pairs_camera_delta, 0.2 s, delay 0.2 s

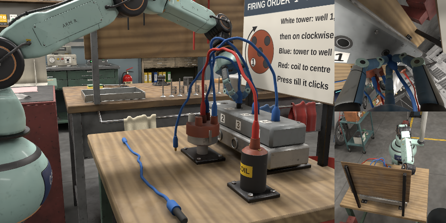R 221 -48 1010, 21 93 -32, 34 -37 -87, 14, tips 0 -13 144, 15 5 144, -15 6 144. Base. Camera 326, -1 -98 -21

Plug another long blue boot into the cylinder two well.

position x=+1 y=+24 z=+5 grip=-2 thumb thumb_x=+0 thumb_y=+16 thumb_z=-10 index index_x=-32 index_y=-13 index_z=-24 middle middle_x=+33 middle_y=-14 middle_z=-26
